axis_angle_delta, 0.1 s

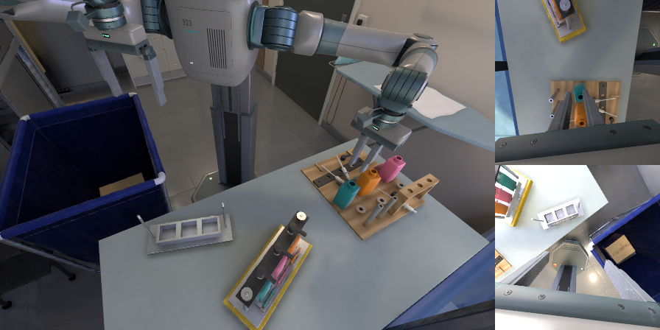R 439 -55 471, 0 0 -100, 0 -100 0, 128. L 320 571 288, 0 -1 -100, -59 -81 0, 26. Base. Camera 865 381 789, -64 -20 -74, -30 95 1

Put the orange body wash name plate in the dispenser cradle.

right position: 0.0 0.0 0.0; rotation: -0.52 -0.85 -0.08 0.1
left position: -5.5 3.6 -3.6; rotation: 0.30 -0.03 -0.95 2.1
base: 0.0 0.0 0.0
